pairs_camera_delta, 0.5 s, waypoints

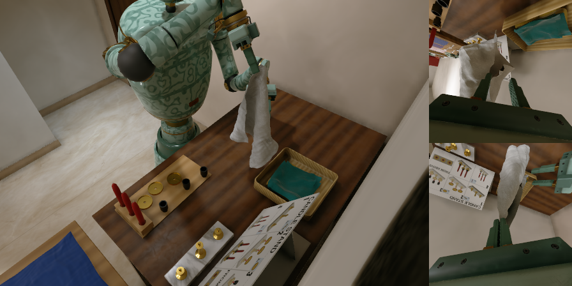R 116 -212 765, 43 83 35, 21 -47 86, 2. L 176 -101 997, -1 94 -33, 100 0 -3, 39. Base. Camera 897, -2 -69 -72

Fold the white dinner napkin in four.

R: position x=-1 y=+0 z=+0 rotation rx=-0.2 ry=-0.2 rz=-0.2 grip=+3 | L: position x=+0 y=-1 z=+0 | base forward=+0 left=+0 turn_left=+0.0
